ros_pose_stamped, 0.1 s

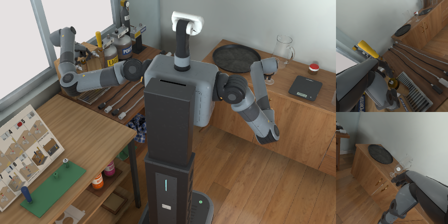R 511 -324 212, 0 0 -100, 100 0 0, 96, tips 17 -13 122, 29 106 123, 6 107 125, -18 107 121. L 305 659 276, -1 -1 -100, -93 38 1, 19, tips 18 -22 107, 26 -69 109, 6 -45 63, -14 -42 57. Base. Camera -1063 -322 1395, 69 24 -68, 32 -95 -1
right_pose: {position: {x: 0.5111, y: -0.3240, z: 0.2121}, orientation: {x: -0.707, y: -0.707, z: 0.000, w: 0.000}}
right_gripper: {position: 0.0960}
right_thumb: {thumb_x: 0.0168, thumb_y: -0.0127, thumb_z: 0.1219}
right_index: {index_x: 0.0291, index_y: 0.1060, index_z: 0.1235}
right_middle: {middle_x: 0.0056, middle_y: 0.1070, middle_z: 0.1246}
right_ring: {ring_x: -0.0180, ring_y: 0.1068, ring_z: 0.1211}
left_pose: {position: {x: 0.3051, y: 0.6586, z: 0.2759}, orientation: {x: 0.559, y: -0.829, z: -0.001, w: 0.006}}
left_gripper: {position: 0.0187}
left_thumb: {thumb_x: 0.0179, thumb_y: -0.0216, thumb_z: 0.1070}
left_index: {index_x: 0.0260, index_y: -0.0688, index_z: 0.1085}
left_middle: {middle_x: 0.0056, middle_y: -0.0447, middle_z: 0.0634}
left_ring: {ring_x: -0.0135, ring_y: -0.0423, ring_z: 0.0568}
base: {forward: 0.0000, left: 0.0000, turn_left: 0.000}

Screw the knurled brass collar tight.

right_pose: {position: {x: 0.5116, y: -0.3245, z: 0.2117}, orientation: {x: -0.707, y: -0.707, z: 0.000, w: 0.000}}
left_pose: {position: {x: 0.3044, y: 0.6585, z: 0.2764}, orientation: {x: 0.728, y: -0.685, z: -0.002, w: 0.002}}
left_gripper: {position: 0.0189}
left_thumb: {thumb_x: 0.0179, thumb_y: -0.0219, thumb_z: 0.1080}
left_index: {index_x: 0.0256, index_y: -0.0692, index_z: 0.1085}
left_middle: {middle_x: 0.0056, middle_y: -0.0446, middle_z: 0.0696}
left_ring: {ring_x: -0.0135, ring_y: -0.0412, ring_z: 0.0619}
